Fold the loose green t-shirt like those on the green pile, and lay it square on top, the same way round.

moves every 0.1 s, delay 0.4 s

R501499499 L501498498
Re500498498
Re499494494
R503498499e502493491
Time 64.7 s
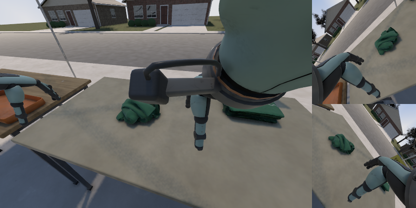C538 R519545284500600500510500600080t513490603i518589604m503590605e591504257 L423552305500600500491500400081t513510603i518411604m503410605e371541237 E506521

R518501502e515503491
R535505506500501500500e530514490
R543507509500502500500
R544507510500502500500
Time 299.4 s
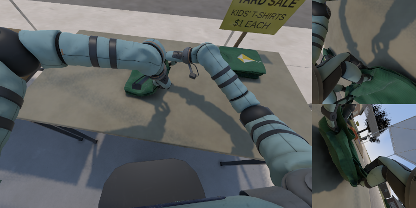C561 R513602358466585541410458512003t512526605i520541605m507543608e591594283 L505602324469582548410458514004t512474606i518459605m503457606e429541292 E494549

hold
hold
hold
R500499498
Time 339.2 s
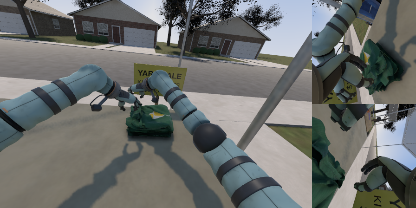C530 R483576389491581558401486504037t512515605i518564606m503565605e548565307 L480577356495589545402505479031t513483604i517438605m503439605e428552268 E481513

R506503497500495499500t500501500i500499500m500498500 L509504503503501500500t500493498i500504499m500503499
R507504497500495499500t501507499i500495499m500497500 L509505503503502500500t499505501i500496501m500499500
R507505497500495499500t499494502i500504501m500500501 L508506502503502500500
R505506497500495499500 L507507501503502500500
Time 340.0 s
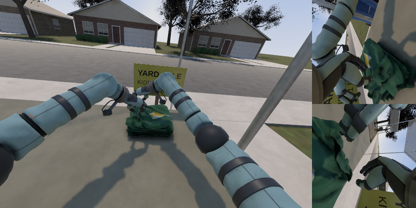C530 R488581389485581556401489489021t513523604i518556605m504558605e551566307 L488581360498586552401507485024t512478604i517442605m503442605e436555270 E481513

R501507498 L502508498
R501507497 L501508498
R501507497 L500507498
R501506497 L500506498
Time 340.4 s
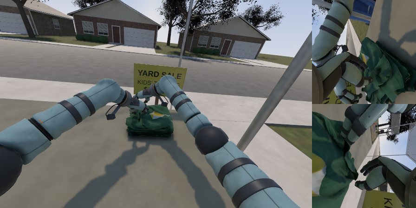C530 R489585389484582555401490486026t512520605i518559605m504559605e551567307 L490586362499585553401507486026t512480604i517441605m503441605e438558271 E481513

R500505497 L500505497
R500503497 L500504497
R500501497
hold
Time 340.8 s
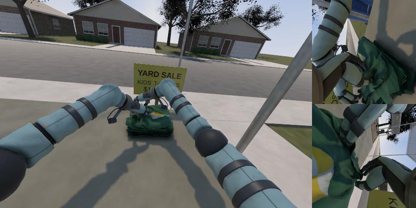C530 R490589389484582555401490486026t512520604i518559605m504559605e551570307 L490590362499585553401507486026t512480604i517441605m503441605e438561271 E481513

hold
hold
hold
hold
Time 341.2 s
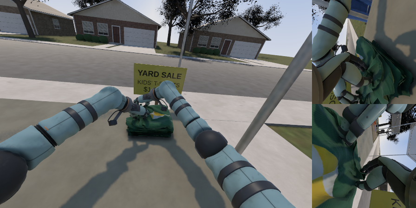C530 R490591389484582555401490486026t512520604i518559605m504559605e552571307 L491592362499585553401507485026t512480604i517441605m503441605e438562271 E481513

L499499497
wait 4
Rt500502500i500498500m500498500 L499497498t500499500i500502500m500502500
Rt500505500i500495500m500495500 L499497499t500496500i500505500m500505500
Ri500495500m500495500 Lm500505500
Rt500505500i500495500m500494500 L500498499i500505500m500506500
Rt500504500i500494500m500494500 L500498499t500497501i500505500m500506500
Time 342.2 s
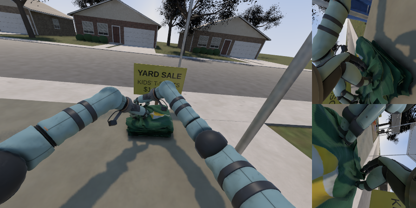C530 R490591389484582555401490486026t512520604i518559605m504559605e552571307 L490592362499585553401507485026t512480604i517441605m503441605e438562271 E481513

Rt500504500i500494500m500494500 Li500505500m500506500
Rt500504500i500494500m500494500 L499498498t500496500i500505500m500506500
Rt500504500i500494500m500494500 Lt500494500i500505500m500506500
Rt500505500i500494500m500494500 Lt500494500i500505500m500506500
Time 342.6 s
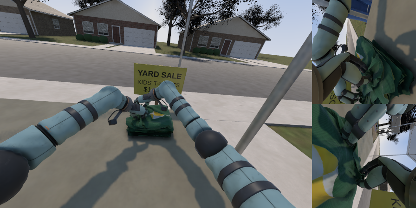C530 R490591389484582555401490486015t513525604i518553606m504553606e552571307 L490592362499585553401507485017t512476604i517447605m503447606e439562271 E481513

Rt500505500i500493499m500494499 Lt500495500i500506500m500506500
Rt500505500i500493498m500494499 Lt500494500i500506500m500506500
Rt500506500i500494498m500494500 Lt500493499i500507498m500506499
R499497497 L498498497500501499500t500492499i500507498
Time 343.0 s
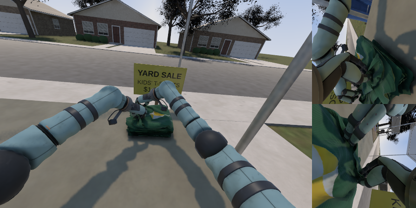C530 R490591389484582555401490486004t513530605i518546606m504546606e552571307 L490592363499585553401507486006t512472605i517452606m503454606e440562271 E481513

R497497497t502518494i498489496m500495497 L497497497t501488496i500507497m501505497
R496497497501500499500t504533484i496480490m501489493 L496496497500500498500t503473489i498516493m501510495
R496496497501501498500t506542474i495473483m502485489 L495496497t505462479i496524486m502515491
R495496496m502485491 L494496497500500498500t506459475i496527484m501516490
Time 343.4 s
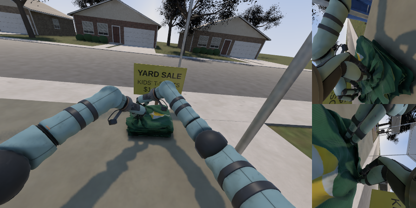C530 R490591389484582555401490486000t512531606i519543606m503541607e552571307 L490592363499585553401508486000t512470606i518458606m503459607e440562271 E481513

R495496496501501499500 L494496497500500498500
R494496497501501498500i495474484 L494496497500500498500
R494496497501501498500 L493496497500500497500
R493497496501501498500 L493497497500500497500i496527484
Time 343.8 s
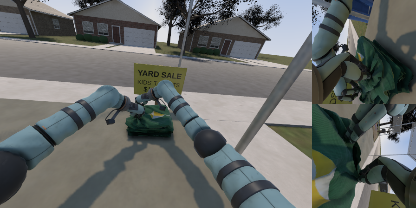C530 R488590389486582555401492487000t512534605i519541605m503540606e550571307 L489591362501585553401510486000t513469606i518458605m505460607e438562271 E481513

R493497496501501498500 L493498497500500497500
R493498496 L492498497500500497500
R493499496501501499500 L492499497500500497500
R494500496501501498500 L493500497500500498500
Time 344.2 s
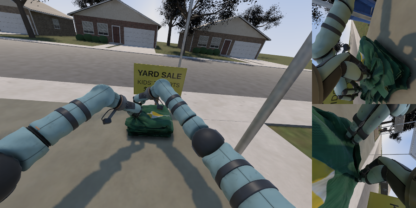C530 R485590389489582557401494488000t512534605i519542605m503540606e548569307 L486590362505585553402514486000t513468605i518458605m503462606e436563270 E481513

R494500496501501498500 L494501497500500498500
R494501496501501498500 L494502497500500497500e498502499
R495502496 L494502497
R495502496501501499500 L494501497500500498500
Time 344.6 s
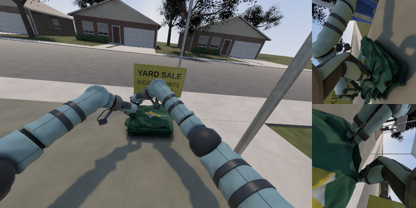C530 R482590388492581558401497490000t512534605i519542605m503540606e546569306 L483590362508585553403518486000t513468605i518458605m503462605e433565269 E481513

R496502496 L495502497500500498500
R496501497501500499500 L495502497500500498500
R497501497501500499500 L496501497
R497500496500501499500 L497501498500500499500
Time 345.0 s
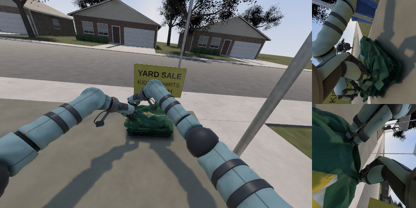C530 R480591388494581559400499491000t512534605i519542605m503540606e544568306 L481592362511584553403521486000t513468605i518458605m503462605e430566269 E481513

R498500497500501499500 L497501498500500499500
hold
hold
hold
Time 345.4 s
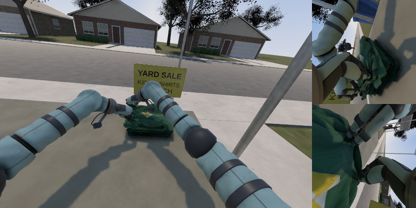C530 R478593388496580560400501492000t512534605i519542605m503540606e542569306 L479593362513584553404524486000t513468605i518458605m503462605e429568268 E481513

Rt506539476
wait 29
R501498497 L501498497
R502497497 L502497497
R504497497 L503496498
R505496497500499501500 L504496498500500501500
